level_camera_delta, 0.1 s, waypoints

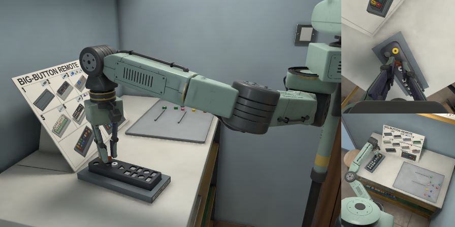R -167 345 648, 1 100 0, 84 -1 55, 16. Camera 419, 0 34 94, 100 0 0

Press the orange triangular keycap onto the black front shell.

R500509500500500500493
